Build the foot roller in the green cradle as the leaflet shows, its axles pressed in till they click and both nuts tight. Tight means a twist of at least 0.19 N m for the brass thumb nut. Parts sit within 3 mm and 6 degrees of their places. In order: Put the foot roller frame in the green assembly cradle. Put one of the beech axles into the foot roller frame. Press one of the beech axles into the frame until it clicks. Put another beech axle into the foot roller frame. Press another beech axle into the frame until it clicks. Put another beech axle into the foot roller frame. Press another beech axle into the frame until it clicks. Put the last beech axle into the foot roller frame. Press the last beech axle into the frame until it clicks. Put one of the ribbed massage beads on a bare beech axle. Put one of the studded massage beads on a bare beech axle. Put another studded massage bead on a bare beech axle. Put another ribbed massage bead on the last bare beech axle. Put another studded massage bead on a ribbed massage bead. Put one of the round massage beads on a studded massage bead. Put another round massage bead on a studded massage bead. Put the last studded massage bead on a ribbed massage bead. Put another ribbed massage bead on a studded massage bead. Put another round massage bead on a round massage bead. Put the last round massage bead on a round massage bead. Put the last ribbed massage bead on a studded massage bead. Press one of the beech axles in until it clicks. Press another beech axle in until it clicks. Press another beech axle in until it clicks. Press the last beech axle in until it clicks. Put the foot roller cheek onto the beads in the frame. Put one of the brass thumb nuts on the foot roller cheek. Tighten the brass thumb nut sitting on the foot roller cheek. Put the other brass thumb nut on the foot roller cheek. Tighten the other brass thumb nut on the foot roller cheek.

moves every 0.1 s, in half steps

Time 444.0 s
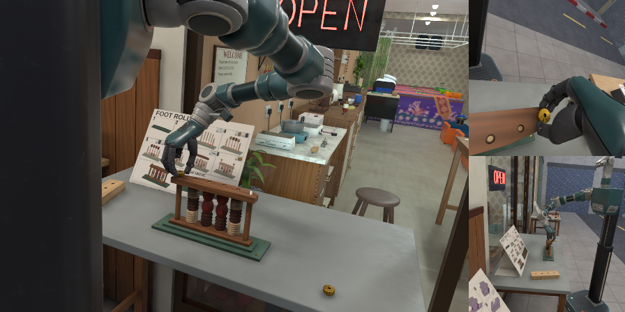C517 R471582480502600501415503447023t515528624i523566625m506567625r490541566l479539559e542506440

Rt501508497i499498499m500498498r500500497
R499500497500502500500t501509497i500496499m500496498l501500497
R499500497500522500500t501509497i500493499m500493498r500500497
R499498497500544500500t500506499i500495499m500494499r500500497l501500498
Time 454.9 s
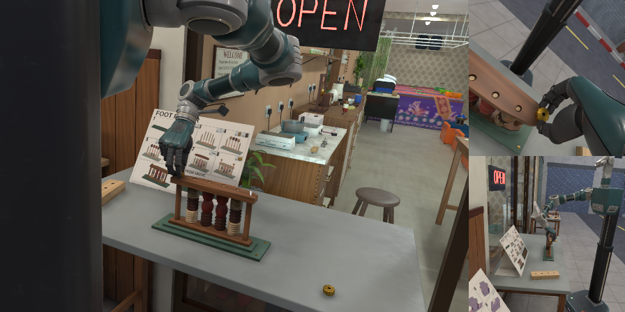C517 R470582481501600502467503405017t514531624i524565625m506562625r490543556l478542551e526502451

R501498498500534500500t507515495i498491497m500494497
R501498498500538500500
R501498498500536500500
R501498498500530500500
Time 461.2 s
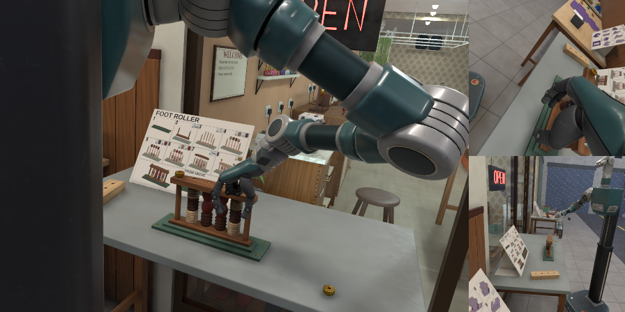C517 R510590435502600499410502543044t514517624i523576626m506577625r490540566l479539560e564519359

R606544440500582500500e430512340
R622546443499586497500e424508366
R627546452499584497500e426508396
R627548461498584499500
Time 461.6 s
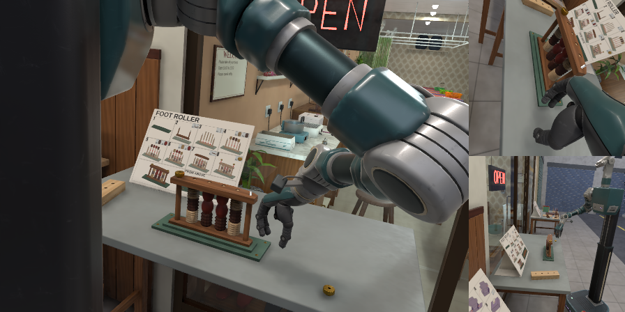C517 R535599424501600498451502587044t514517624i523576626m506577625r490540566l479539560e549520331

R628548464498584499500
R625546467498582499500
R613544468500576500500
R583542475500558500500
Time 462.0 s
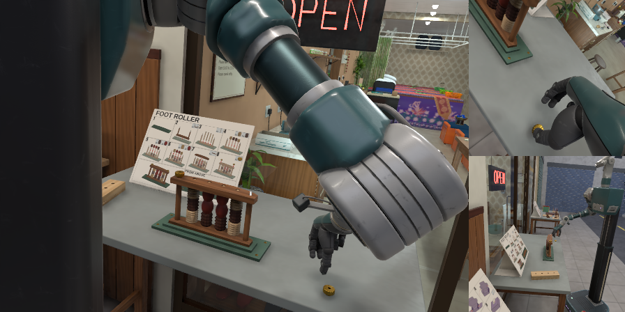C517 R560608416499600497504503600044t514517624i523576626m506577625r490540566l479539560e536526323

R549536486500536500500
R520522496499516497500
R502510501499506497500
hold
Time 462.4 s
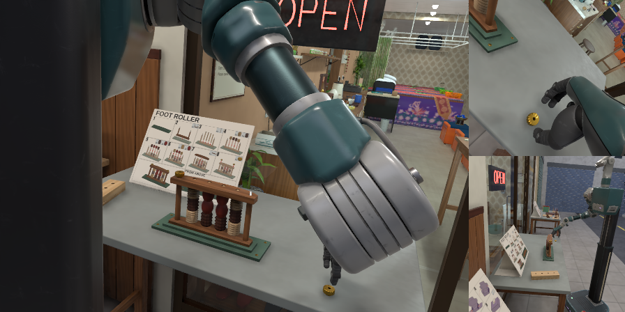C517 R564611415500600497515503599044t514517624i523576626m506577625r490540566l479539560e532531324

hold
R497500501
Rt501501500i500499500
R499512502t501502500
R500530500t501507499i500497499m500497499r500500499l500500499
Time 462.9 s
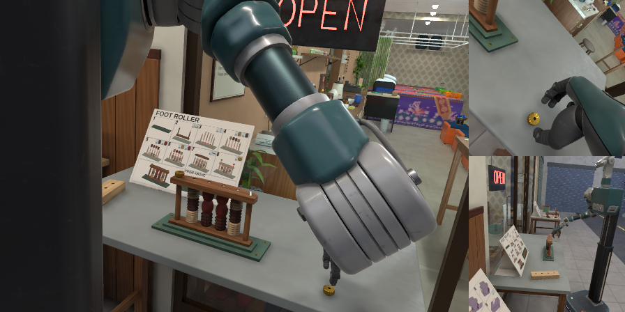C517 R564612415500600497515503599044t515518624i523576626m506577625r490540566l479539560e531531324

R500544500t500501500i500498500m500497500r500501500l500501500
R500546500t500504500i500497500
R500540500t500508499i500495500m500496500r500501498l500500498
R497530501t500499500i500501500m501500500r500499500l500499500
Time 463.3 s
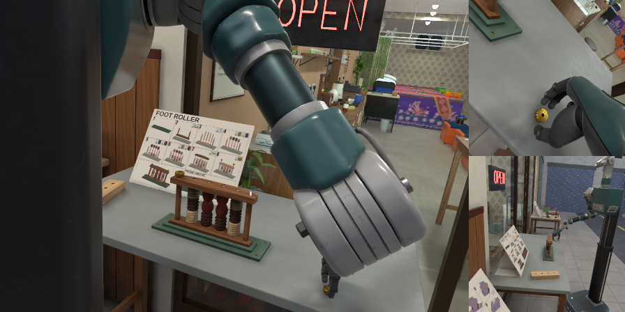C517 R564620415500600497515503599037t515522624i523573625m506574625r490541566l479540559e532534327

R497518501r500499501
R497508501
hold
hold
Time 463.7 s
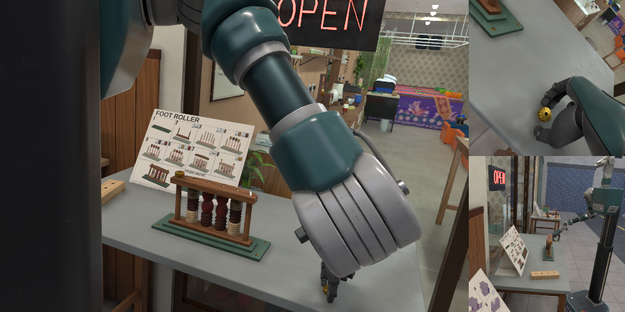C517 R564623415500600498515502599037t515521624i523572625m507574625r490540566l479539559e532535328

R497500501t500503500i501499500m500497500
R497496501t500509500i500493500m500492500
Rt500508500m500492500
R496496500t500505499i500498500m500499500r500500499l500501500
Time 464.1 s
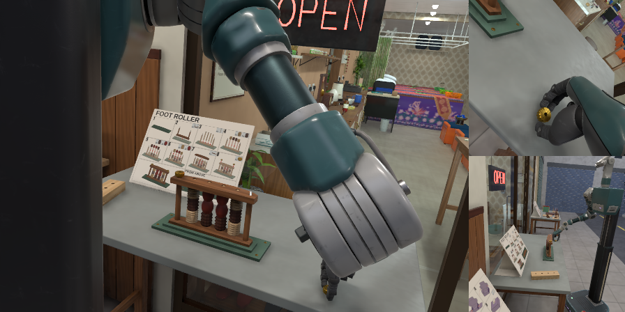C517 R564623415500600497515503599024t515528624i523566625m507567625r490540566l479539559e532535328

Rt501510498i500496499m499496499r500500497l501501498
R497498501t500502500i500497500m500496500r500501500l501500500
Rt499498501r500500501l500500501
Rt499500500i500501500m500500499r500500501l500500501
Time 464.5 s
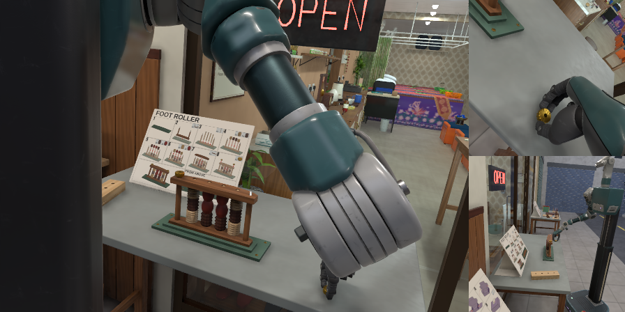C517 R564623415500600497515503599022t515528624i524564625m507565625r490540566l479539559e531535328

Rt501508498i500500499m500499499r500500498l500500498
R497496501t501514496i499497499m499497498r500500497
R496474503r500500497l501500497
R490450506500498500500i499494499m500493498r500500497l501501497e500488487
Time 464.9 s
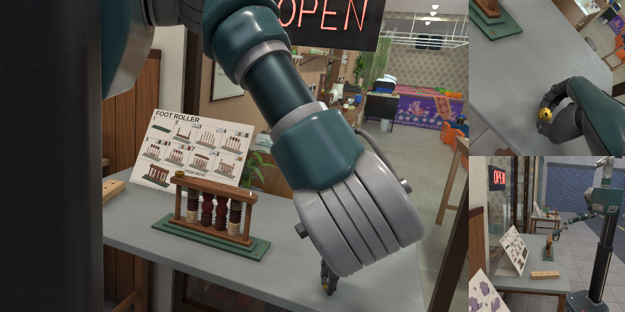C517 R564619415500600497515503599019t516532623i523565625m506567625r490540563l479539557e531534327

R474426521500494500500i499493498r500500497
R455414538500488500500r500500497l500500498
R439414557500484500500r500500497l500500498
R428422567500480500500
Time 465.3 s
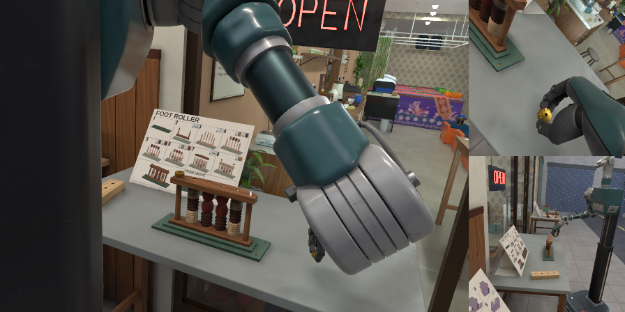C517 R555603424500600497507503600019t516531623i523564625m507566625r491540559l479540554e532532325

R421426573499480502500t501511497i500495499r500501497l500501498
R421426573499478502500
R421426573500478500500
R423426572500478500500r499501499l500501499
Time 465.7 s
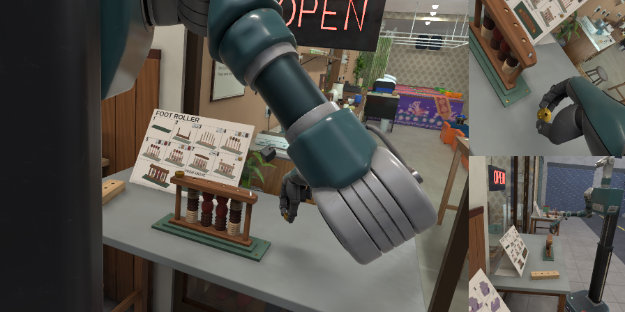C517 R539588439501600497491503600019t516531623i524564625m507566625r491541557l479541552e538534333

R422426571500480500500e539518576
R422428571500480500500e538516587
R425430568500480500500r500502499e539512594
R432438563499482502500e537506595
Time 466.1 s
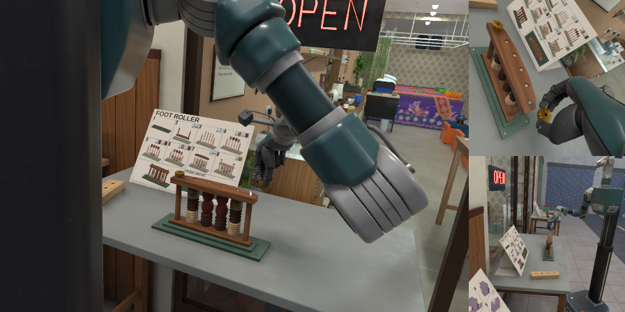C517 R524573454501600497477503597019t516531623i524564625m507566625r490542556l478542551e546538351

R450472545499486502500e519508567
R470506526
R488516507
R494506499502498501500
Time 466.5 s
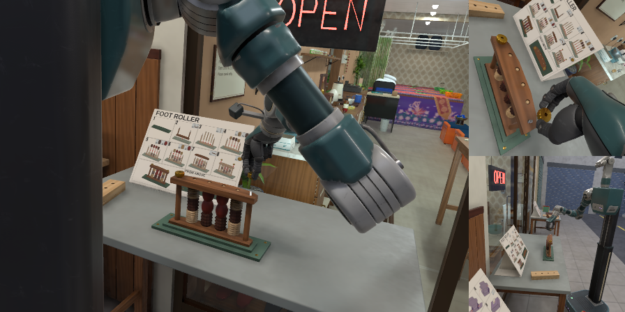C517 R519573459501600497472503596019t516531623i524564625m507566625r490543556l478542551e548540360

hold
hold
R499514497
R499530493
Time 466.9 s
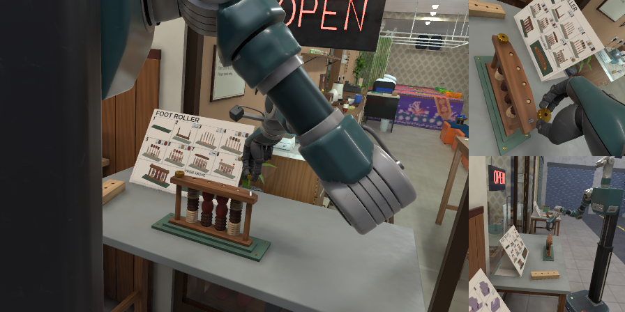C517 R519575459501600497472503596019t516531623i524564625m507566625r490543556l478542551e548540360

R500538491
R499532493
R497518496
hold
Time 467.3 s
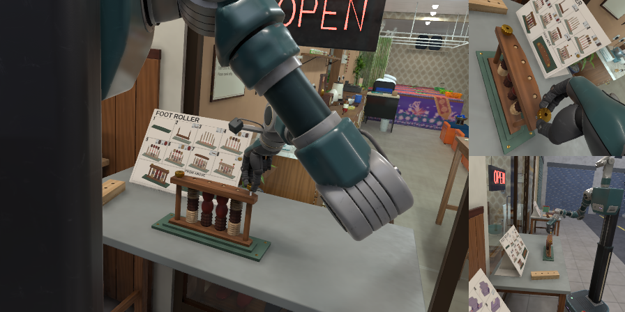C517 R519580458501600497472503596019t516531623i524564625m507566625r490543556l478542551e546541357

R498500499
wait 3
R496502498
R496504498
R499506497
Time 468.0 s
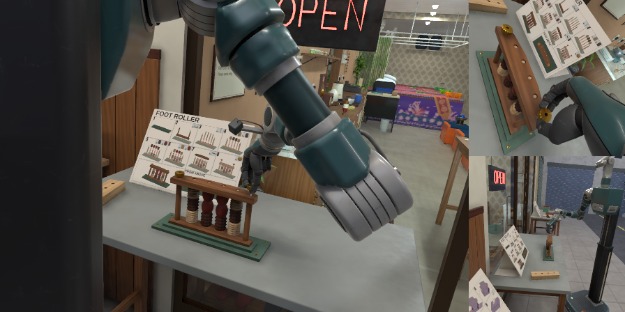C517 R519581458501600497472503596019t516531623i524564625m507566625r490543556l478542551e546541357

R499510497
R498512499
R496510498
hold
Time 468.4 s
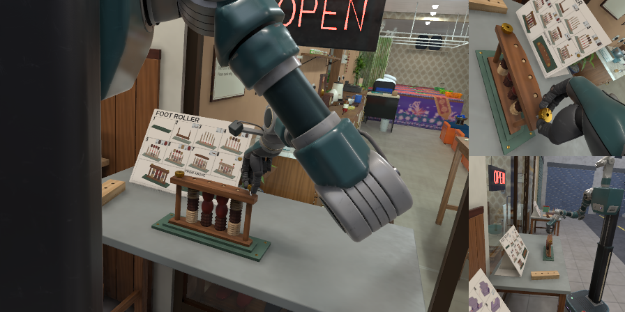C517 R519581458501600498472502596018t516532623i524563625m507566625r490543556l478542551e546541357

hold
R496500498
R497492496
hold
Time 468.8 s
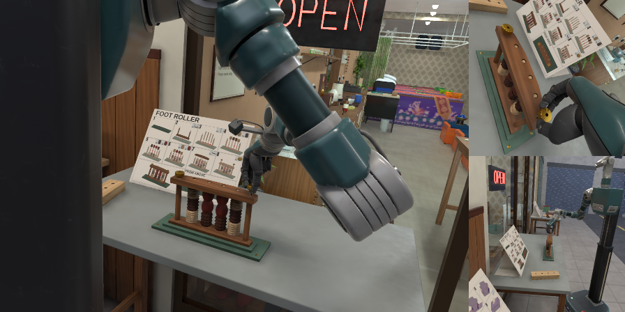C517 R519581457501600497472503596018t516532623i524564625m507566625r490543556l478542551e546541357

R498494499
hold
hold
R496500498502500496500
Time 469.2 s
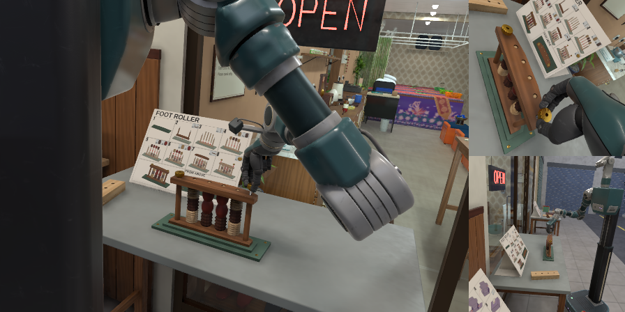C517 R519580457501600497472503596018t516532623i524564625m507566625r490543556l478542551e546541357

R496500498501500494500
R496500498501500494500
R496498500503500495500
R496500498503500495500
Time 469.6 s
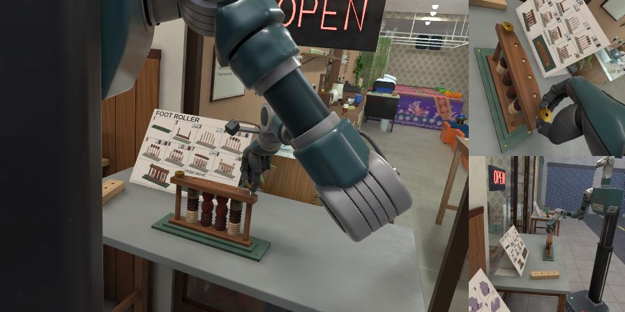C517 R519580458505600499472503596018t516532623i524564625m507566625r490543556l478542551e545541357

R495500497503500493500
R495500497503500493500
R495498497503500495500
R496498498501500494500
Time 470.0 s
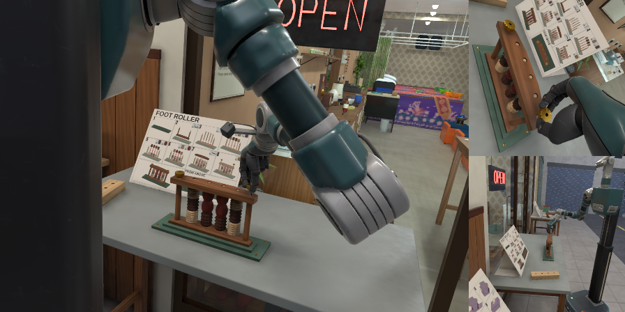C517 R519580457509600500472502596018t516532623i524564625m507566625r490543556l478542551e544542356

R496500498502500492500
R496500500503500493500
R496500498503500495500
hold
